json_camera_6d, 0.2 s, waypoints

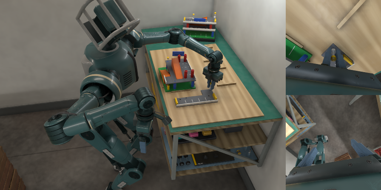R 15 168 1044, 4 75 66, -21 65 -73, 110. L 405 -51 1591, 4 75 66, 61 50 -61, 15. Base. Camera 1071, -4 -75 -66
{"right": {"position": [0.015, 0.168, 1.044], "rotation": [0.978, 0.105, -0.183, -0.207, 0.651, -0.731], "gripper": 0.110}, "left": {"position": [0.405, -0.051, 1.591], "rotation": [0.789, -0.431, 0.438, 0.613, 0.503, -0.609], "gripper": 0.015}, "base": [0.000, 0.000, 0.000]}

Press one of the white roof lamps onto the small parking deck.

{"right": {"position": [0.015, 0.168, 1.044], "rotation": [0.978, 0.105, -0.183, -0.206, 0.651, -0.730], "gripper": 0.110}, "left": {"position": [0.405, -0.050, 1.591], "rotation": [0.789, -0.431, 0.438, 0.613, 0.502, -0.610], "gripper": 0.000}, "base": [0.000, 0.000, 0.000]}
